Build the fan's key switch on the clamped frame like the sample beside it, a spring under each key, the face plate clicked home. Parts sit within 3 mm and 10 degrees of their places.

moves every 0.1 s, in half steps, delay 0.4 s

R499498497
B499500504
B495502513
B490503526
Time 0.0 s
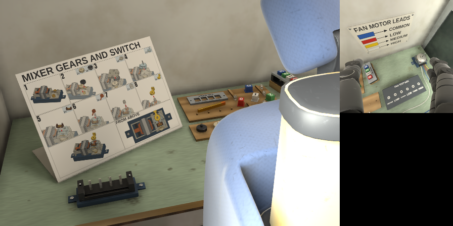C530 R639582543512570570598503480152t500408677i515590678m485590678e711516414

R495494496 B486504538
B482505550
B478506560
B475507568
B473507573
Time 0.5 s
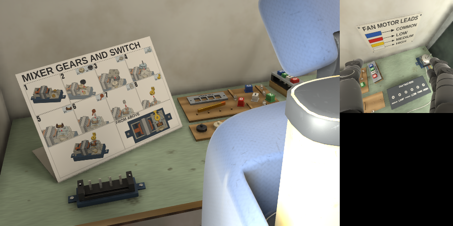C530 R630582544508571570599503485152t500408677i515590678m485590678e710516418

B472508576
B472508577
B472507576
B473507572
B476507566
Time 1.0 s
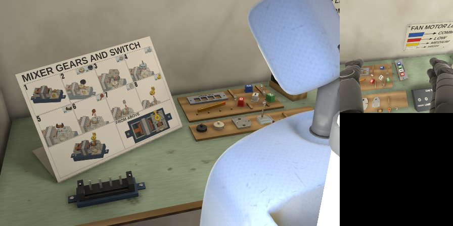C530 R587582543491571570600503509152t500408677i515590678m485590678e695515439

B479506557
B483505547
B487504535
B492502522
B497501510
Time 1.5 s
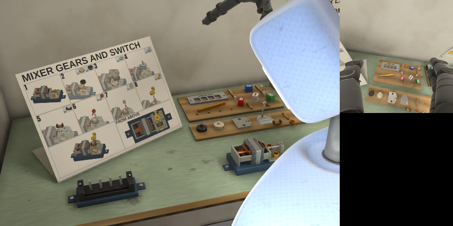C530 R541581530473571566594503535152t500408677i515590678m485590678e672515459

hold
hold
hold
hold
R498508499495506503500t500508500i500492500m500492500
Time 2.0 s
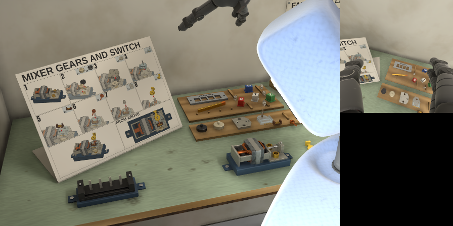C530 R526582524467571563590503543152t500408677i515590678m485590678e661516465

R497522503488512505500t500512500i500488500m500488500
R496534505482518509500t500511500i500489500m500489500
R496542505477522512500t500509499i500490499m500490499
R496548505471528512500t500507500i500489500m500489500
R496552507469534513500t500506500i500489500m500489500
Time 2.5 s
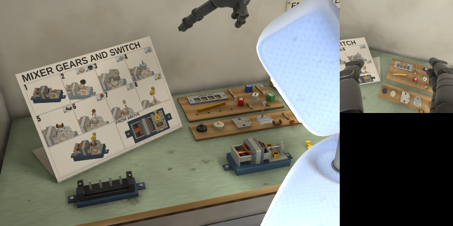C530 R526583524468572562591506541150t500413677i515585679m485585679e660515466

R496554507467540513500t500506500i500488500m500488500
R496552507467542513500t500507500i500489500m500489500
R496550507467542511500t500507500i500489500m500489500e470516543
R495552509468542509500t500508500i500488500m500488500e467518544
R495552509468544507500t500509500i500488500m500488500e464516541
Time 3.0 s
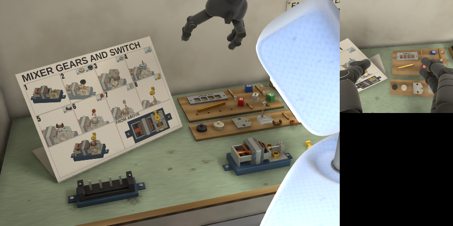C530 R525596526474582550597523513118t500427677i515567678m485567678e655516472

R496550507469544505500t500509500i500488500m500488500e463516539
R496550507472546502500t500509500i500488500m500488500e460516540
R495552509473546500500t500509500i500488500m500488500
R493554508473546500500t500509500i500488500m500488500
R495552509475546499500t500511500i500488500m500488500
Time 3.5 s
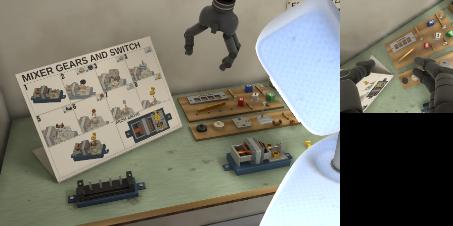C530 R524612529483593532590528466089t500439677i515550678m485550678e645519482

R496550507478542495500t500511500i500487500m500487500
R496546505481538494500t500512500i500487500m500487500
R496540505485532495500t500512500i500494500m500494500
R498536506489526496500t500513500i500494500m500494500
R499530504490520497500t500513500
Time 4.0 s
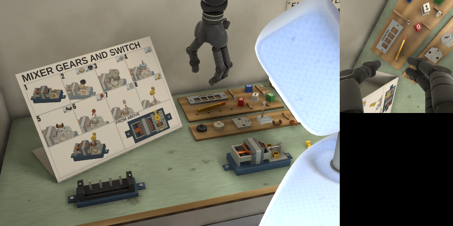C530 R523628531495599511563512424052t500455677i515530678m485530678e631523493

R498522499494512498500t500502499i500498499m500498499
R498510499498506499500t500509497i500492497m500492497
Rt500505500i500500499m500500499
Rt500504501i500501501m500501501
Rt500500501
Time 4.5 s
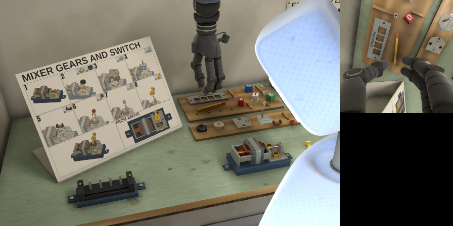C530 R522637533500600500546501411026t500472677i515521678m485521678e625526498

Rt500508496i500494498m500494498
Rt500502500i500501500m500501500
R499496496
R499494496t500497502i500504501m500504501
R499494496
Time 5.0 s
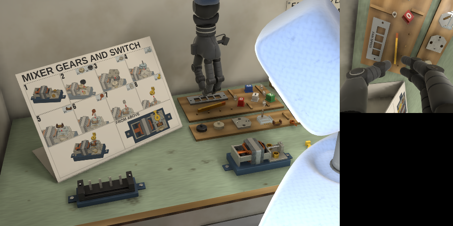C530 R522638533500600500544500410021t500477677i515520678m485520678e624527499

hold
hold
hold
R503498499 B500500501
R506498502 B499501503
R511496504500502500500 B499502504
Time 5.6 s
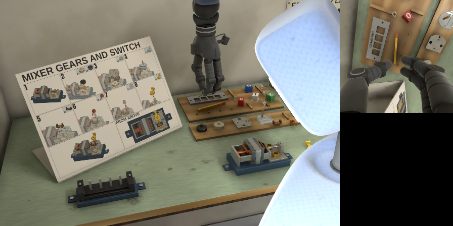C530 R522638532500600500544500410020t500478677i515521678m485521678e624527499

R515496505 B498502505
R518496508501504498500 B498502507
R524496510e519514506 B497503509
R528496511500504500500e525518506 B497504510
R534498513500504500500 B497504512
R537496516500506500500 B496504513
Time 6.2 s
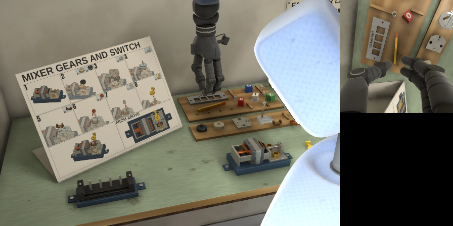C530 R522638532500600500544500410020t500478677i515521678m485521678e625527499

R540498519500506500500 B496505514
R544496520502506501500 B496506516
R546496521503506499500 B495506517
R550498522501508498500 B494506518
R554496523501508498500 B494506519
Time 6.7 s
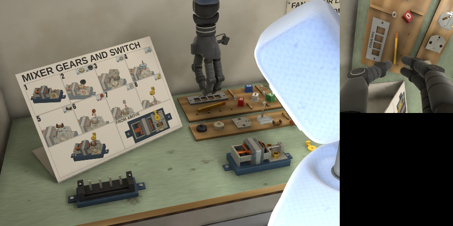C530 R522638533500600499544500410020t500478677i515521678m485521678e625530499

R557496526501508498500e543524503 B494507521
R559496527501508498500 B494507521
R559498527501508498500 B494507522
R561496527500510500500 B493508522
R562496528500510500500 B493508523
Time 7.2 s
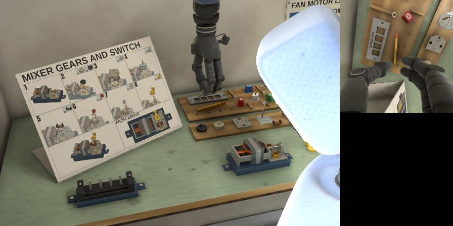C530 R522638533500600500544500410020t500478677i515521678m485521678e625535498

R566496529503510499500 B493508523
R564496531503508499500 B493508524
R566498529501508498500 B493508524
R564496529501510498500 B493508524
R566496531501510498500e541512490 B493508523
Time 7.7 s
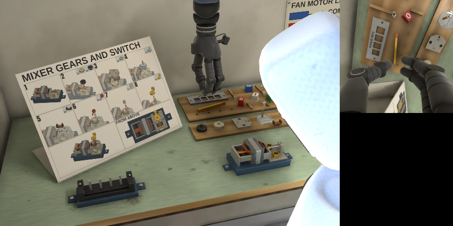C530 R522637532499600500544500410020t500478677i515521678m485521678e625540497

R564496531501510498500e539502483 B493508523
R564496529501510498500e537498482 B493508523
R562496528503508499500e537500482 B493508523
R561496527503508499500e536500484 B494507522
R559496527501508498500e534502485 B494507521
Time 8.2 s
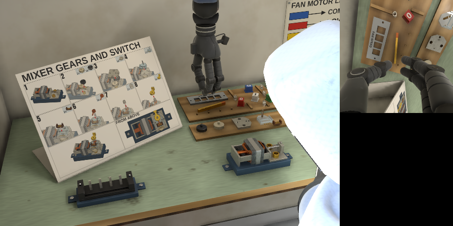C530 R522638533499600500544500410020t500478677i515521678m485521678e624546496

R557496526501508498500e531500487 B494507521
R555496524501508498500e531502487 B494507520
R552494523503508499500e529502486 B494506519
R550496522500508500500e527502488 B494506518
R546496521500506500500e524502491 B495506516
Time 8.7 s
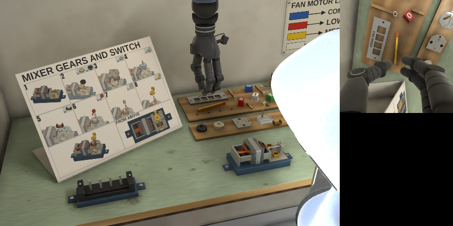C530 R521638533500600500545500411020t500478677i515521678m485521678e621545491

R542496520501506498500e521502492 B496505515
R538498518503506499500e519502493 B496505514
R535498515e517502493 B496505513
R530496511500504500500e514502494 B497504511
R526494510500504500500e511504497 B497503509
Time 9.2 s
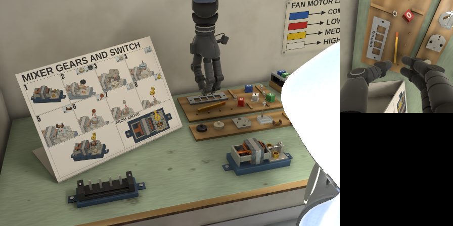C530 R521638532499600500545500411020t500478677i515521678m485521678e620545486

R522496509501504498500 B498502508
R519496506 B498502507
R513496504 B499502505
R508496500
R504496499
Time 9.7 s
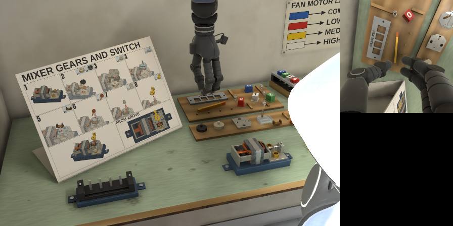C530 R521638532500600500545500411020t500478677i515521678m485521678e617545483

R502498501500502500500
hold
hold
hold
R503512499e497494497
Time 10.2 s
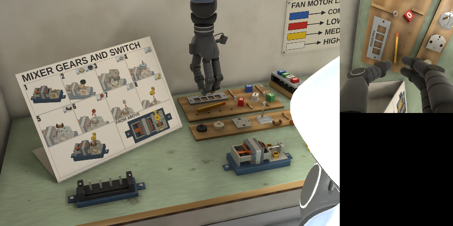C530 R521638532500600500545500411020t500478677i515521678m485521678e617545483

R503528499500502500500e494482492
R503536499e491478489
R503534499502502501500e491476489
R503534497e489478488
R503530497e488480490
R503526499e494496498
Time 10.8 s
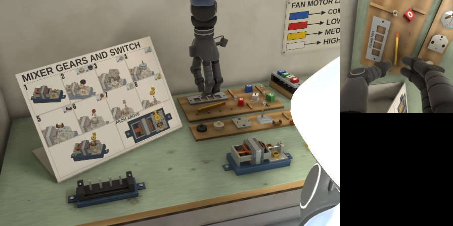C530 R521641533501600500544499410020t500478677i515521678m485521678e616542482

R503520499e500508506
R501518498
R501516498
R501512498
R501508498
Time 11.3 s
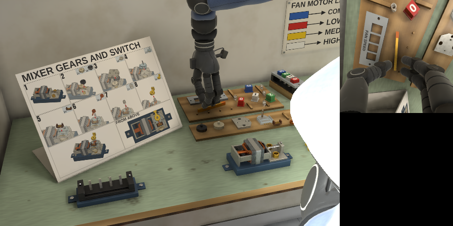C530 R521651533501600500543500410020t500478677i515521678m485521678e613536478

R501506498
R501506496
hold
hold
Rm500500501
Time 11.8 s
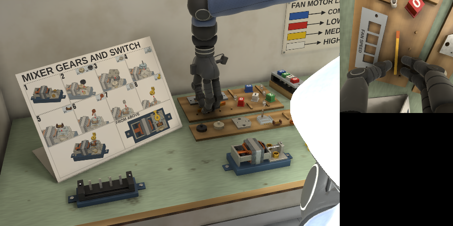C530 R521655533500600500543500410020t500478677i515521678m485521678e613538480

hold
R501504498i500500501
R501500498
R501496498
hold
R501496496
hold
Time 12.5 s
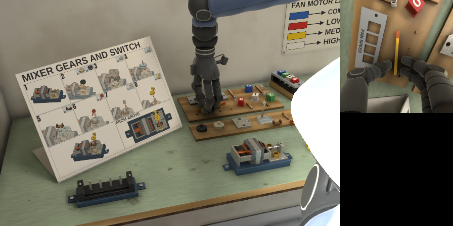C530 R521655533500600501543501410020t500478676i515521678m485520678e613539480

Ri500500499
Rt500504500i500495500m500496500
Rt500505500i500494500m500495500
Rt500505500m500494500
Rt500505500i500494500m500494500
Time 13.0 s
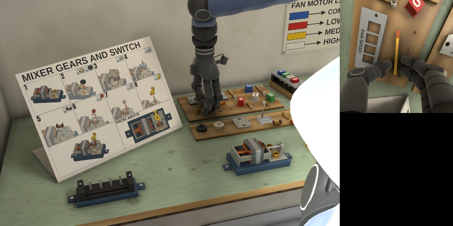C530 R521655533500600500543500410020t500478677i515520678m485520678e613538480

Rt500505500i500494500m500494500
Rt500505500i500494500m500494500
Rt500501500i500497500m500497500
Rt500503498i500497498m500497498
Rt500506497i500495497m500496497
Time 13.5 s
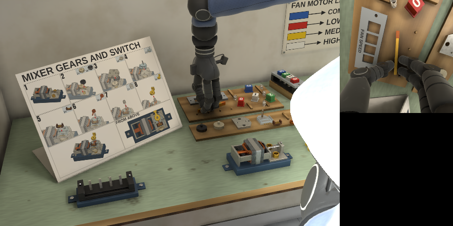C530 R521655533500600500543500410005t500485677i515513679m485513679e613538480

Rt500509496i500494497m500494497
Rm500495498
hold
hold
R501476498
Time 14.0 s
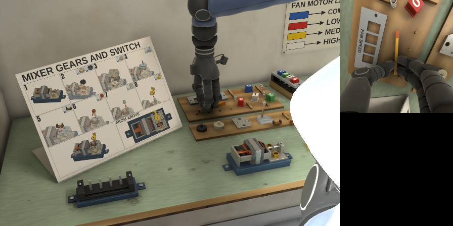C530 R521655533500600500543500410003t500485677i515511678m485511678e613538480

R501454498
R498430493506502502500
R493420483511502504500
R478422462526502510500
R465434439539504514500
R457454424548504519500
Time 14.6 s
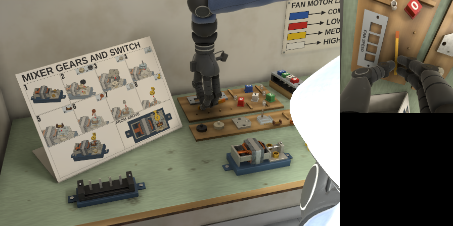C530 R521651533500600500543500410002t500486676i515511678m485511678e613536478

R450474417549504524500
R444490411545502529500
R440498404537502530500e508502496
R433498399516502524500e475488505
R429496398491500514500e455484511
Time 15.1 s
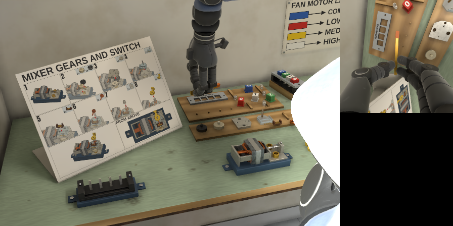C530 R514634522491596528539529413002t500486676i515511678m485511678e624530467

R427496399477500505500
R429496400474502504500
R429496398476502503500
R429494398478502504500
R429496398478502504500e431500527
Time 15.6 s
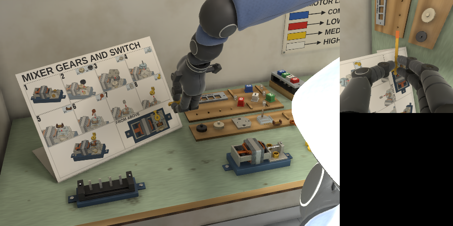C530 R497632497473583549527556421002t500486676i515511678m485511678e621526466

R429496398479502502500e427506532
R428496402478504495500
R428494402480504490500
R428494402483506482500
R431496405486506479500
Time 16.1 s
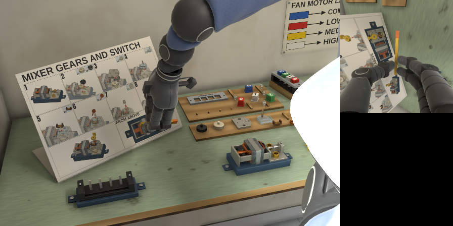C530 R478632470471590534523541412002t500486676i515511678m485511678e601518467

R437502415491506481500
R446508424497504482500e377484472
R455516436500504487500e389516507
R464528449499504491500e405536529
R475534465499502496500e427544540
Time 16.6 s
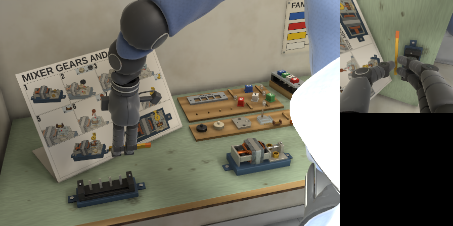C530 R460632445484596522522525406002t500486676i515511678m485511678e569505458

R488534479e450548547
R497524489e472542544
hold
hold
R501496498
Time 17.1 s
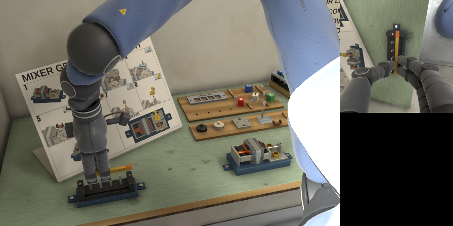C530 R449638430495597522521523405002t500486676i515511678m485511678e541508457

hold
hold
hold
R503498499
hold
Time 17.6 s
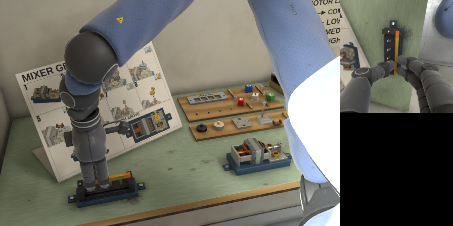C530 R449641428495597522521523405002t500486676i515511678m485511678e537512462

hold
hold
R496506501e489516515
R491512503500502500500e480528525
R489516503e477532526
R491516501500502500500e480530523
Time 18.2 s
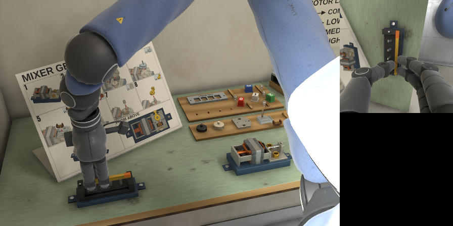C530 R449642429495597522521523405002t500486676i515511678m485511678e537512462

R496518499e484524518
R501522498e484520516
R501520496e486522519
R501518496e486528523
R501512498e488530524
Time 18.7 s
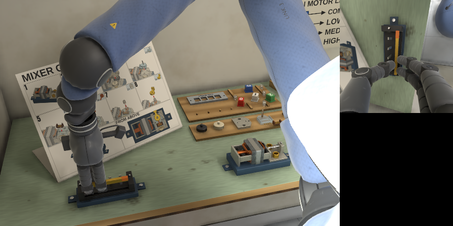C530 R446645430496597522520522405002t500486676i515511678m485511678e533518466

R503506499e493526523
R502502494e495518515
R502502494
R501504496
hold
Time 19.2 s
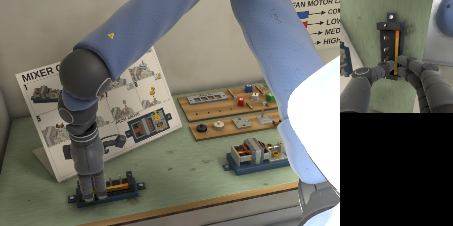C530 R446651430495597522520522405002t500486676i515511678m485511678e529523471

hold
hold
R501500498t500503499i500497499m500497499
R501498496t500499500i500499500m500499500
Rt500498500i500501500m500501500
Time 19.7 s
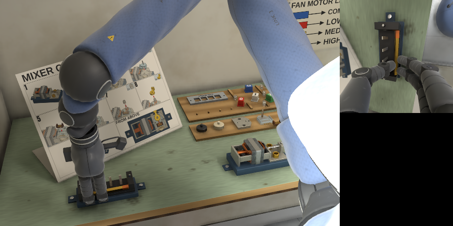C530 R446652429495597522520522405002t500487676i515511678m485512678e528525472

R501496496t500497500i500503500m500503500
R501490496t500497500i500504500m500504500
R502482494
R502476492i500503499
R503472490
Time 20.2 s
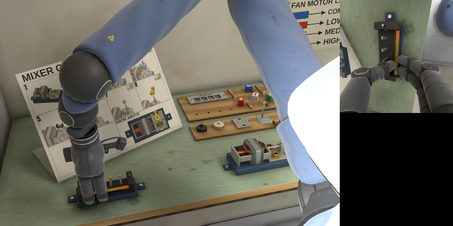C530 R446652429495597522520522405005t500485676i515513679m485513679e528525472

R502472492t500499501
R502476492m500500499
R502484494
hold
hold
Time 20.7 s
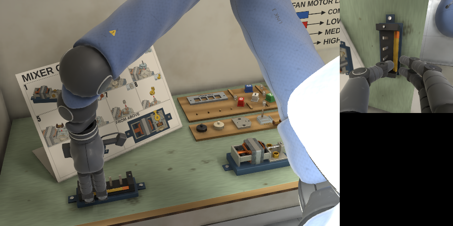C530 R447647428495597522520522405011t500483676i515517678m485517679e531522470

hold
Rt500496500i500495500m500496500
hold
hold
hold
hold
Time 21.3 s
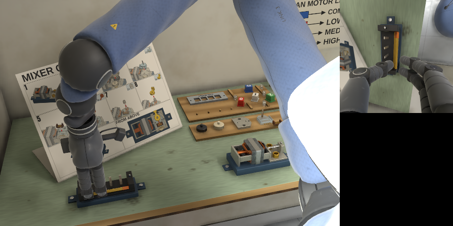C530 R447645427495597522520522405013t500482677i515517678m485517678e531521469

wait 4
R509504497510500503500
R518510497518498503500
R521512494522498505500e470484474
R523512495522498505500e467488473
R522514496522498503500e457504484
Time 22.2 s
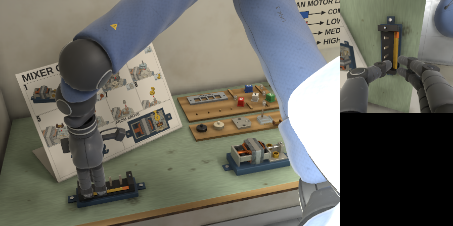C530 R447645427495597522520522405012t500478677i515512678m485513678e531521469

R520512496520500502500e449526501
R513508498514500502500e463526509
hold
hold
hold
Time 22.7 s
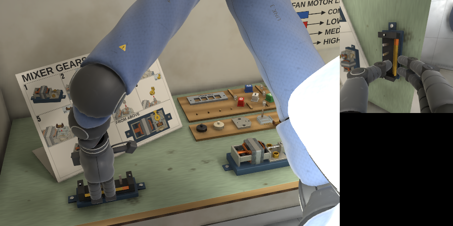C530 R452648427491592539520540411012t500478677i515512678m485513678e523518462

hold
hold
R500504500
R499510504
R498512506
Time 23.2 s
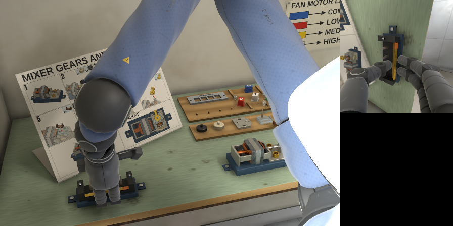C530 R453650427490589545519546413012t500478677i515512678m485513678e519520463

R499510504
R499508502
R499506502
hold
R501498503i500501501m500501501
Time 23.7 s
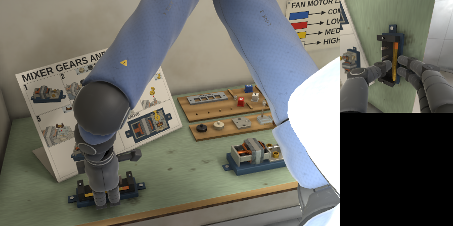C530 R453652428490589545519546413012t500478677i515512678m485513678e518522463

R501496503496500499500i500502501
R499496502494500498500
R499494502494500498500i500502501m500502501
R499494502494500500500e524498510
R499494502494500500500e528490505
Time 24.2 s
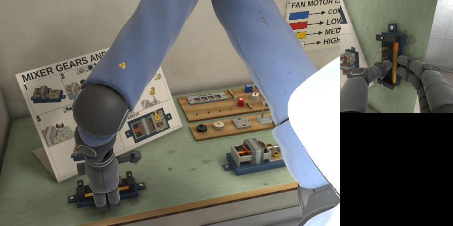C530 R453653429490589545519546413011t500478677i515512677m485512677e517522464

R501492503494500498500e526490504
R499492502494500498500t500498501i500497499m500498499e520498508
R499494502494500498500t500496501i500496498m500496498
Rt500495501i500495498m500495498
Rt500493501m500495498
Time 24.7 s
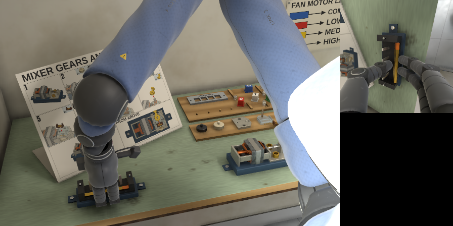C530 R452652430491592539520540410012t500479676i515514679m485514679e524521466

Ri500496499m500496499
Rt500492502i500498499
Ri500499500m500499501
Rt500502501i500501500m500501501
Ri500503501m500503501
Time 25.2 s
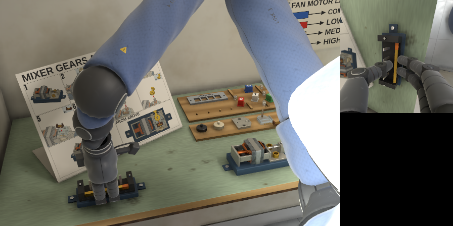C530 R452652430493593536520536409009t500480676i515512678m485512678e525521467

Rt500502501i500504502m500504501
Rm500504501
Rt500501501
Rm500501500
Rt500501501i500498499m500499499
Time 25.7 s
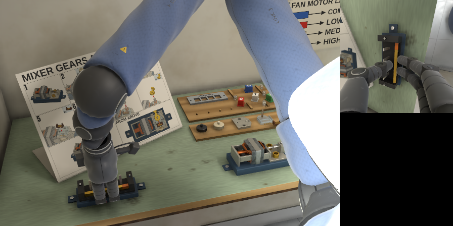C530 R452652430492593536520536409009t500480676i515512678m485512678e526521467

hold
Rm500497499
Ri500497498m500496499
Ri500496498m500496500
hold
